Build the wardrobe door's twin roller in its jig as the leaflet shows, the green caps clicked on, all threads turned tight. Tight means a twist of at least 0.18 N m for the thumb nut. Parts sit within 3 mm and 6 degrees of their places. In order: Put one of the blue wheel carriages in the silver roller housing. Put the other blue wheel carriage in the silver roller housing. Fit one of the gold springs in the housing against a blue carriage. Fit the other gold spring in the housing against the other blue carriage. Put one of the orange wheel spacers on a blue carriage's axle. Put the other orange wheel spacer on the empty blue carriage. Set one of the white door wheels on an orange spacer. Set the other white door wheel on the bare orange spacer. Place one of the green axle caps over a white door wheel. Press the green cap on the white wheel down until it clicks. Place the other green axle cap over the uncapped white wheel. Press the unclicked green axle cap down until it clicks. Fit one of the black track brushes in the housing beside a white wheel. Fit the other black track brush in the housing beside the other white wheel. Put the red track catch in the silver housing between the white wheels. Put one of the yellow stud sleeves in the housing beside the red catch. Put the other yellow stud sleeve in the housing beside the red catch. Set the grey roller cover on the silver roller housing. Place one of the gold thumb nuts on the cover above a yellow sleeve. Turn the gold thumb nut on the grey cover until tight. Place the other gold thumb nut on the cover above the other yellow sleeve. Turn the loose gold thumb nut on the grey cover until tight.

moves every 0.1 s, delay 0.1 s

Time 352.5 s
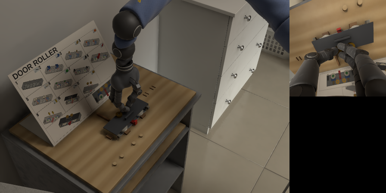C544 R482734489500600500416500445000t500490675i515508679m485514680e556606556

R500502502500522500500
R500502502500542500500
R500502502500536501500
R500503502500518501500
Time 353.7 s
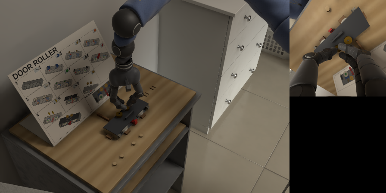C544 R482730489500600500401500483025t500475676i515522678m485524678e559604557

R514460490501479500500t500488500e510466491
R517464487500471500500e512456486
R519471486500468500500e512464488
R519478487500469499500e510479494
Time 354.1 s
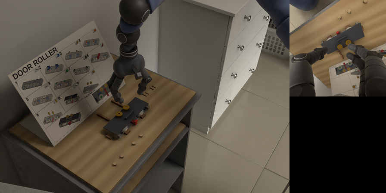C544 R488714485499600501413500450059t500458676i515540678m485540678e565588553

R514487491499476499500e506490497
R510492494499484499500
R505496497500492500500
hold
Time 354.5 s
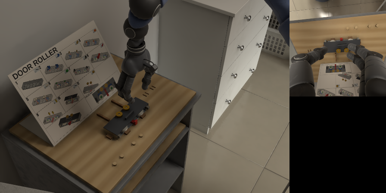C544 R493710482500600500432500427060t500458676i515540678m485540678e567585552

hold
hold
R502498500
hold
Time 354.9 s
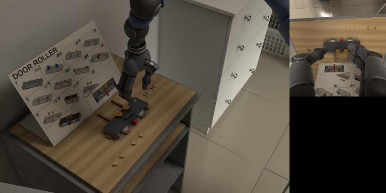C544 R493710481500600501434500425060t500458676i515540678m485540678e567584552

hold
hold
hold
hold
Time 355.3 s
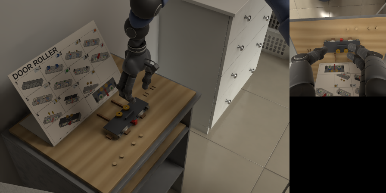C544 R493709481500600501434500425060t500458676i515540678m485540678e567584552

hold
hold
hold
hold
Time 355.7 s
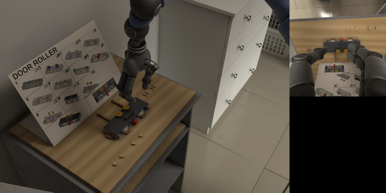C544 R493709481500600501434500425060t500458676i515540678m485540678e567584552

done
